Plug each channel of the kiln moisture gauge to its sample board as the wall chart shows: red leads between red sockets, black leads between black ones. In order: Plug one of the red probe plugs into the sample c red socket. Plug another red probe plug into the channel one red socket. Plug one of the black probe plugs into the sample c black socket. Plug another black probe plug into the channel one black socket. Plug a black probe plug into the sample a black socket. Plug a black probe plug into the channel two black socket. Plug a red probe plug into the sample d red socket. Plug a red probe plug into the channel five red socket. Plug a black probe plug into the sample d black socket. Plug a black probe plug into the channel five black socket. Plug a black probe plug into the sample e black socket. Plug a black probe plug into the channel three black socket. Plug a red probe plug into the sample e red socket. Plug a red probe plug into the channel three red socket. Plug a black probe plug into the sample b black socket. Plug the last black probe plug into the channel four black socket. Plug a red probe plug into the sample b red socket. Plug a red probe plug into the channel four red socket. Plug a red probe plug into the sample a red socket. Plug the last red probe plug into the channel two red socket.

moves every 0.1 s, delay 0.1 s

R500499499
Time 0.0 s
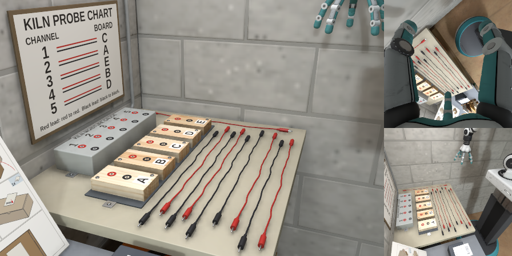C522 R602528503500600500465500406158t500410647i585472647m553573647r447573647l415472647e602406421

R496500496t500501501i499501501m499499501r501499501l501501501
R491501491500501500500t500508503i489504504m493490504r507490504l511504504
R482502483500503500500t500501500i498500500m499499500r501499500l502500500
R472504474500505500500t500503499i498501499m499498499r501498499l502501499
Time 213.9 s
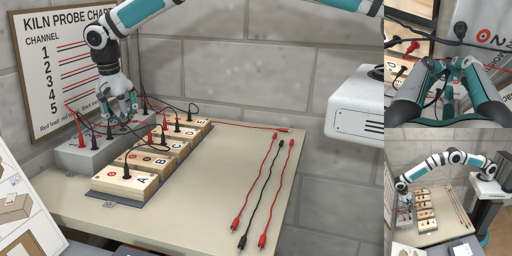C522 R446593501512599511451496587006t500489645i510496642m508507644r496510645l490495645e527491464

R501507500t500524482i474509478m478474471r518471470l533513470
R502508500i475509478
R502510500l533512470
R502512500
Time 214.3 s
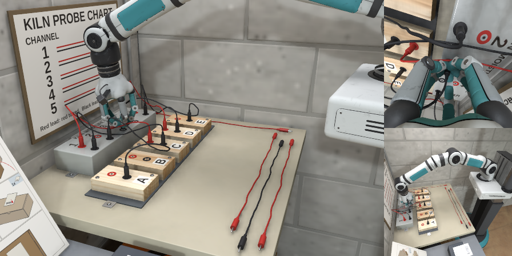C522 R446595501512599511451496587005t500489644i509497641m507507644r496510644l490495645e527492464

R502512500
R502512500
R502513500
hold
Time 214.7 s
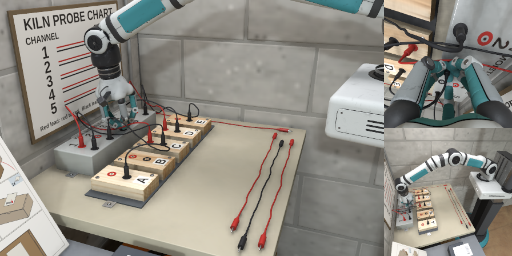C522 R446596501512599512451496587005t500489645i509497641m507507644r496510644l490495645e526493464

hold
R502510500t500522484i477508481m481476475r517473474l531512473
R502507500t500510493i490504493m489488488r508485488l517507487
R502505501t500493500i507498503m502505500r495502499l496500499
R502502500t500486502i514496505m507513503r490510502l487497502
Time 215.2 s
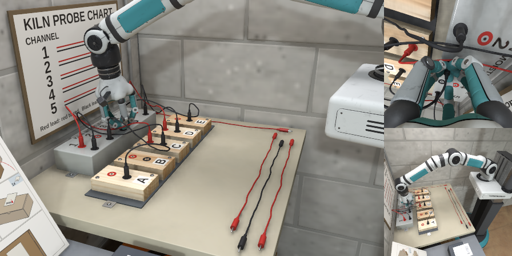C522 R446596501512599512451496587007t500488644i510496641m507508643r495510644l489495644e526493464

R502501500t500485502i516496506m509515503r489511503l486497502
Rt500491502r491510503l488497502
R502495500t500495502m505507502r497504501l495499501
R502489500t500499500i507498502l499500500
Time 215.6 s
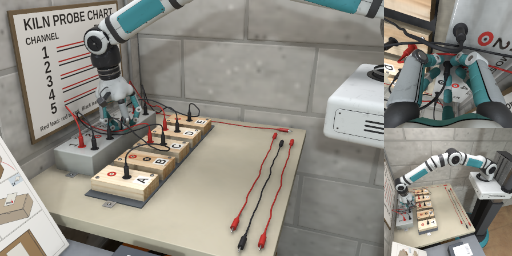C522 R446596501512599511451496587037t500474647i523493646m516522646r484521647l475492646e527492464

R502476500499500501500t500501500i504499501m500500501r501499500
R502462500498500502500i499500500m499498500
R502448501497500504500l501500500
R502439501496500504500m499498499
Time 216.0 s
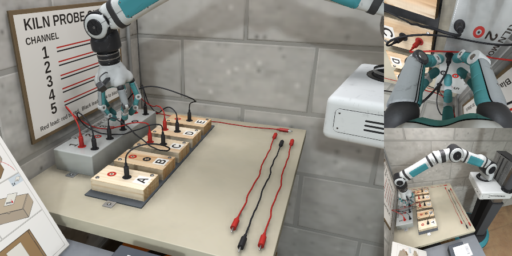C522 R446584501510599509450497587036t500475647i525492647m516521647r485520647l475492646e529486463

R502434501495500504500
R503436501495500504500
R511444502496498504500
R521455504496495503500
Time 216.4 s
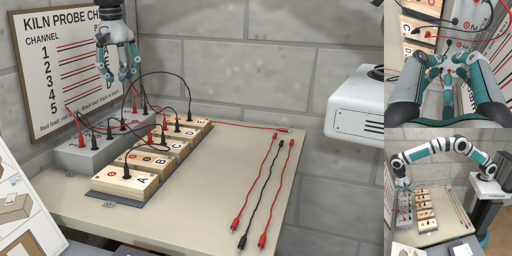C522 R447554501502600503449499586034t500475647i524492647m515520646r485520647l476492646e539469463

R537472507497491502500
R552489510499487501500
R561499511500485500500
R564505511500485500500
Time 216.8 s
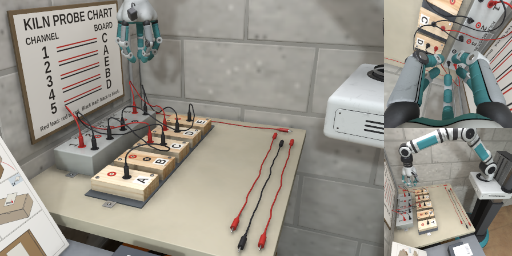C522 R464547505499600500437499578034t500475647i524492647m515520646r485520647l476492646e550456462

R563512510499485500500
R561519510500485499500
R557527510500485499500
R554534510500486499500
